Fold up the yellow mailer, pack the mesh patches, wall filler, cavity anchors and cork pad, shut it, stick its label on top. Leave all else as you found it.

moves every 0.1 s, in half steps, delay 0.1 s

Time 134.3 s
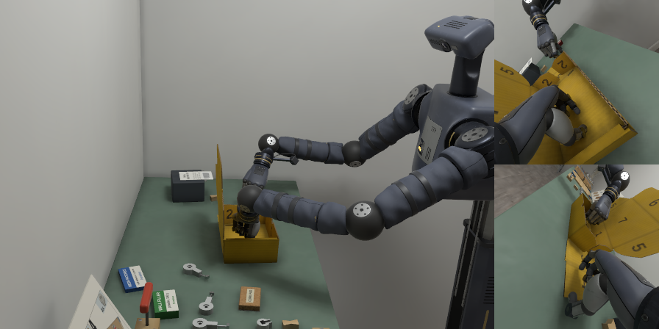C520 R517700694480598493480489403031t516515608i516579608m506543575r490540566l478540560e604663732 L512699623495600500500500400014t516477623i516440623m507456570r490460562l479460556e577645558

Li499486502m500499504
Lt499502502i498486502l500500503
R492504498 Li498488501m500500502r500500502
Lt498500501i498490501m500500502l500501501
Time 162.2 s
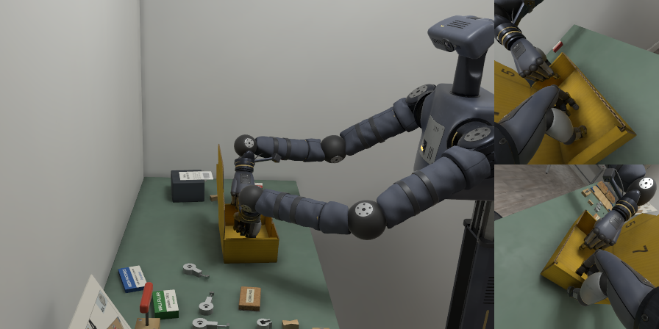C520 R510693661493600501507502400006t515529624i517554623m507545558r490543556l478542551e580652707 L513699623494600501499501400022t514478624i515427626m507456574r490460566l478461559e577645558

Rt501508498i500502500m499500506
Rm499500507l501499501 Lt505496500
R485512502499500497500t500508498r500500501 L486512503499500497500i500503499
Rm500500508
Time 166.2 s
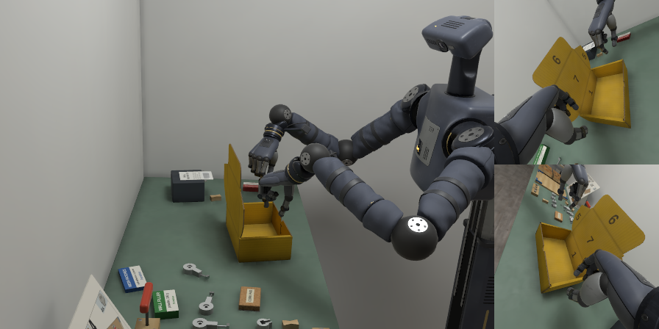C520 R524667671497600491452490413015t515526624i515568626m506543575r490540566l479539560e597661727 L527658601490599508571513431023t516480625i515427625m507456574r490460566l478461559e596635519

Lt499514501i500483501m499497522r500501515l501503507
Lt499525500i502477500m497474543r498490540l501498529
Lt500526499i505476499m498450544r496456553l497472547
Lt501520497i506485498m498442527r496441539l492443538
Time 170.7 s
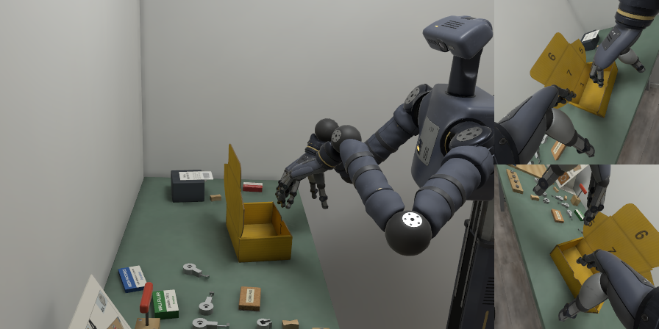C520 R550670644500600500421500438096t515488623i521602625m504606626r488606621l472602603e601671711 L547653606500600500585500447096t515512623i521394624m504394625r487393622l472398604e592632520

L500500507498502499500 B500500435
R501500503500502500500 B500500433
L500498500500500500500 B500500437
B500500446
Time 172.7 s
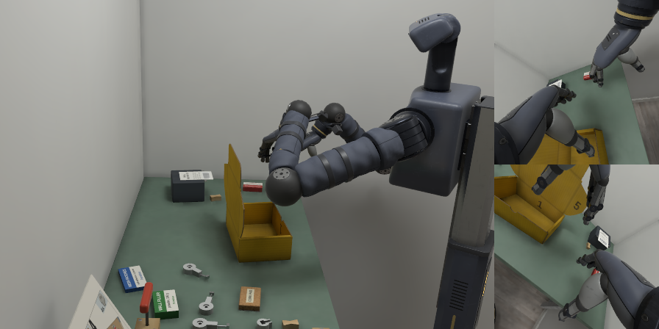C520 R557670706501600500401501488096t515488623i521602625m504606626r488606621l472602603e636671736 L536653675501600500546499411096t515512623i521394624m504394625r487393622l472398604e532632576

B500500456
B500500472
B500500489
R496500495 L496500495
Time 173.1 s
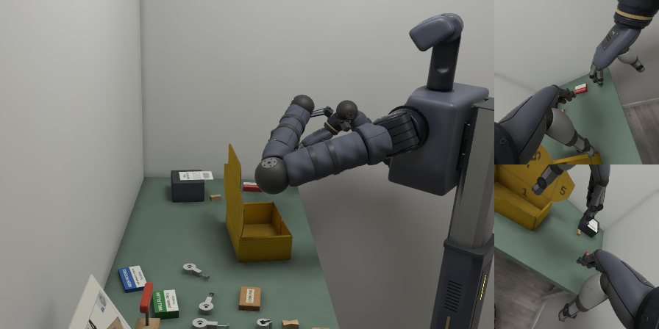C520 R567670716500600500400500499096t515488623i521602625m504606626r488606621l472602603e649671738 L542653688500600499535499406096t515512623i521394624m504394625r487393622l472398604e524632593

hold
hold
hold
R501500503
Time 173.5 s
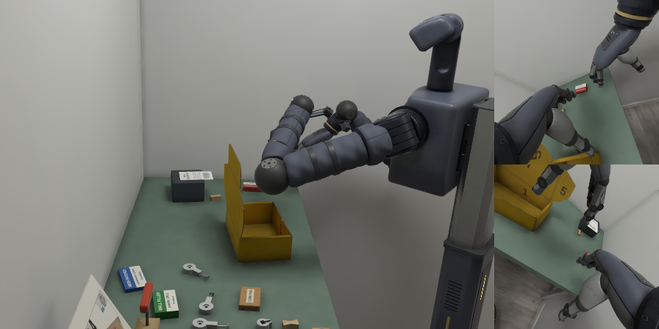C520 R566670715500600500400500499096t515488623i521602625m504606626r488606621l472602603e649671737 L542653687500600500535500406096t515512623i521394624m504394625r487393622l472398604e524632593

hold
L501500498
hold
hold
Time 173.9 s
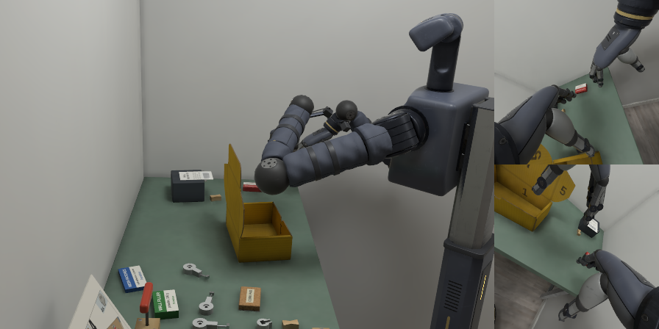C520 R566670715500600500400500499096t515488623i521602625m504606626r488606621l472602603e649670738 L542653687500600500535500406096t515512623i521394624m504394625r487393622l472398604e524632593

hold
L488482488500494500500t500495501i500509501m500505500r500505500l500505503
L475462473500488500500t500488502i500516502m500512500r500512500l500511505
L461442457500484500500t500486501i500515501m500512500r500512500
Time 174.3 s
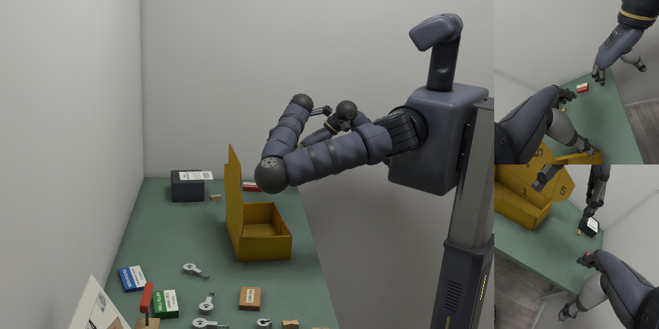C520 R566670716500600500400500499096t515488623i521602625m504606626r488606621l472602603e649671738 L540650685500600500538500407096t515509624i521400625m504397625r487396622l473401605e524632592

L454432449500480500500t500488500i500505500m500512500r500512500
L450426444500478500500t500497500i500503500m500505500r500505500
L448424443500478500500t500500499i500499500m499500500r500504500
L448424443500476500500t500494500i500504500m500501500
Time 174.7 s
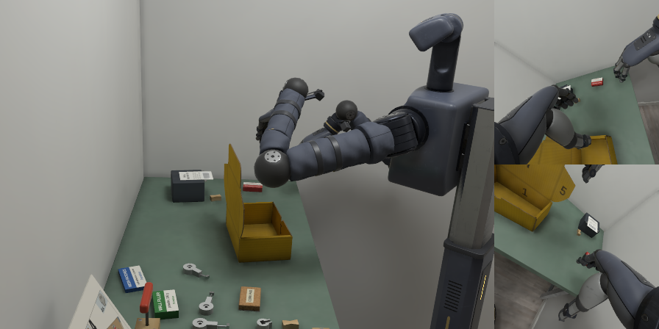C520 R566670715500600500400500499096t515488623i521602625m504606626r488606621l472602603e649671738 L530636674500600500551500414073t515497625i521410626m504409625r488409622l473411609e524624584

L447428442500476500500t500497500i500501500m500502500
L443438437498474499500t500492501i500503500m500504500
L438448432498472499500t500501500i500499500m500502500
L433462429499472502500t500502500
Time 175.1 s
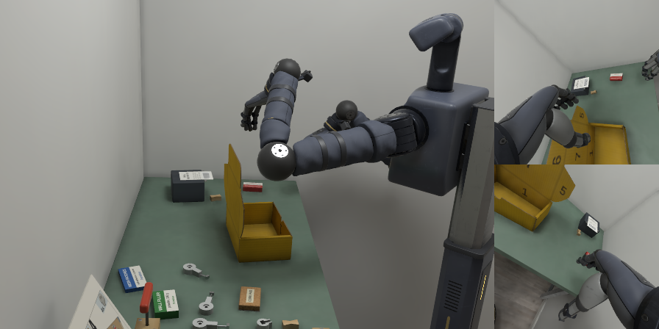C520 R566670715500600500400500499096t515488623i521602625m504606626r488606621l472602603e649671738 L518621661501600500566500425065t515492625i521412626m504411625r488410622l473411609e525616576

L431474425499470502500i500499500
L429490421500468500500
L429502421500468500500
L428510423499468502500
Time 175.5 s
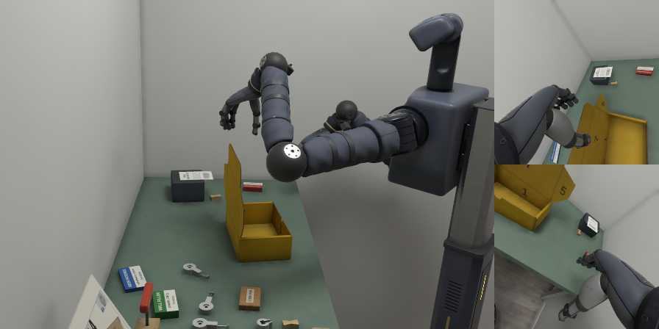C520 R566670715500600500400500499096t515488623i521602625m504606626r488606621l472602603e649671738 L503617645501600500582500442069t515495625i521411626m504412625r488410622l473411609e530612564

L428512423499468502500
L428512423500468500500
L430512422500468500500
L430514422499468502500
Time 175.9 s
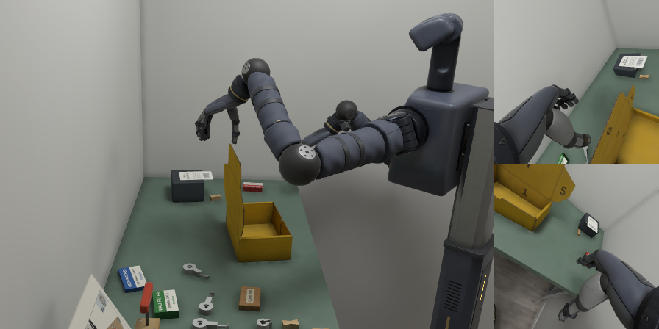C520 R566670715500600500400500499096t515488623i521602625m504606626r488606621l472602603e649671738 L487619628501600500593499463069t515495625i521411626m504412625r488410622l473411609e536609554

L430518422499468502500
L429526424499470502500
L432536428500470500500
L435548430500472500500
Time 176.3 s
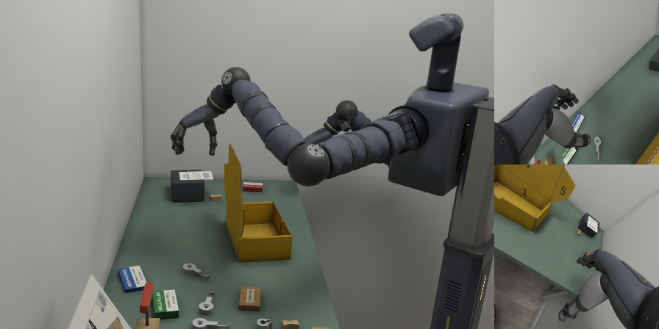C520 R566670715500600500400500499096t515488623i521602625m504606626r488606621l472602603e649671738 L472624612500600500599500485069t515495625i521411626m504412625r488410622l473411609e541607549

L439556435499472502500
L444564438499474502500
L448570443499476502500
L449574445499478502500
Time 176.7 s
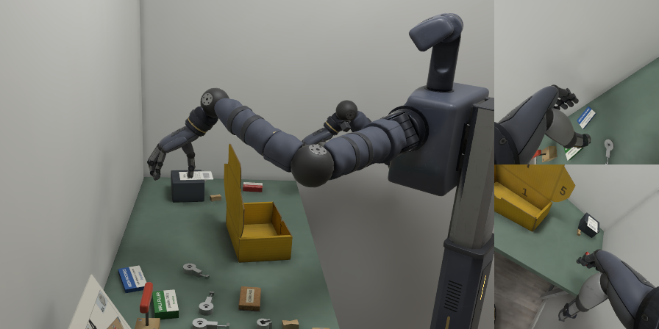C520 R566670715500600500400500499096t515488623i521602625m504606626r488606621l472602603e649671738 L459637598501600500600499505069t515495625i521411626m504412625r488410622l473411609e543607547

L451576446500478500500
L451578446500478500500
L451578446499478502500
L451578446499478502500e483520520
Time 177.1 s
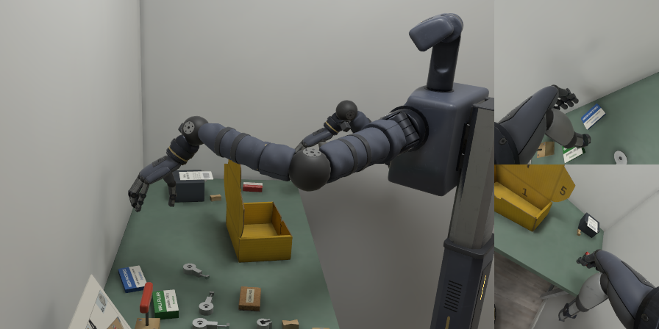C520 R566670715500600500400500499096t515488623i521602625m504606626r488606621l472602603e649671738 L448653586501600500598499522069t515495625i521411626m504412625r488410622l473411609e541610548

L452578447499478502500
L457580455499480502500
L467584466500484500500
L481572481
